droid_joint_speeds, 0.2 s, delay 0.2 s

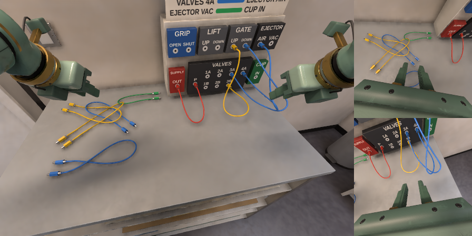R joints 110 69 -80 130 105 -99 87, 500 -278 1048, 57 5 -82, 9 -100 0, 28. L joints 144 59 -118 130 102 -80 90, 505 232 1054, 58 -6 -81, -10 -99 0, 28. Torso joints 252. Base. Head 0 46. Camera 185 -3 1287, 69 0 -72, 0 -100 0

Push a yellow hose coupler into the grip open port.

[-0.03, 0.02, 0.00, -0.03, -0.02, 0.05, -0.07, 0.75, -0.02, -0.06, 0.00, -0.03, 0.00, 0.01, 0.02, 0.75, 0.000, -0.069, 0.162, -0.29, 0.00, 0.00]
